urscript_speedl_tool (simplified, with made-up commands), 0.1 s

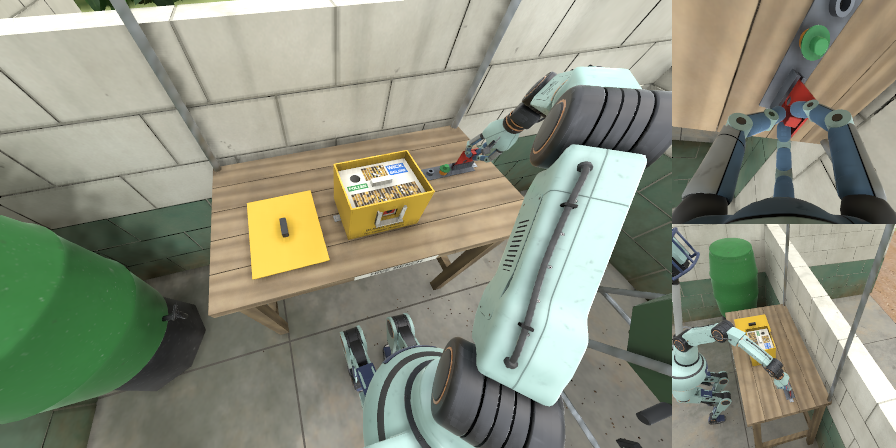R 478 521 611, -9 95 29, -25 -31 92, 12, tips 0 -6 146, 15 9 147, -15 9 147. Base. Camera 602, 0 84 54, 100 0 0

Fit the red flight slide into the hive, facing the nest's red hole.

speedl(in_tool([0.000, 0.000, 0.000, 0.00, 0.00, 0.00]), a=5)
rq_move(255)
set_thumb([0.000, 0.066, -0.051])
set_index([-0.089, -0.049, -0.068])
set_middle([0.089, -0.049, -0.068])
set_base([0.000, 0.000, 0.00])
